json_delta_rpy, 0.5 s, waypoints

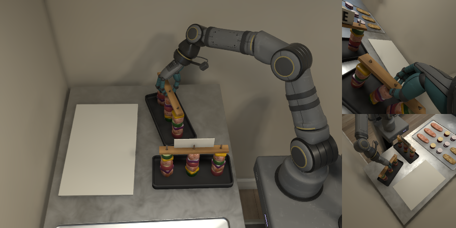R 459 -295 149, -3 7 -100, 95 30 -1, 18, tips 14 24 104, 20 54 105, 5 55 104. Base. Camera 492 614 1055, -3 -66 -75, -100 3 1

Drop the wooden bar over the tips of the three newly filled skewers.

{"arm": {"position": {"x": 0.4, "y": -0.3, "z": -10.9}, "grip": 0.04, "thumb": {"thumb_x": 2.5, "thumb_y": 19.0, "thumb_z": -7.0}, "index": {"index_x": -1.5, "index_y": -10.5, "index_z": -3.4}, "middle": {"middle_x": -0.2, "middle_y": -7.7, "middle_z": -3.1}}, "base": {"forward": 0.0, "left": 0.2, "turn_left": 0.0}}
